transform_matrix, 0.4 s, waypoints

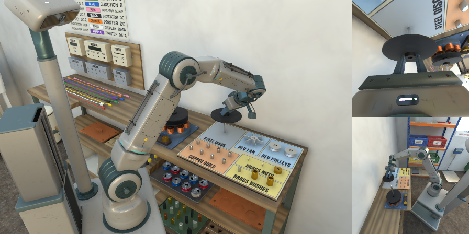R 565 267 127, -15 62 -77, -97 -23 1, 28. Base. Camera 78 -622 668, 23 84 -49, 96 -29 -4
matrix: 0.169 -0.974 -0.149 0.565 -0.749 -0.225 0.624 0.267 -0.641 0.006 -0.767 0.127; gripper: 0.028
base: 0.000 0.000 0.000

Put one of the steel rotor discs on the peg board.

matrix: 0.169 -0.974 -0.150 0.564 -0.747 -0.226 0.625 0.268 -0.643 0.007 -0.766 0.093; gripper: 0.016
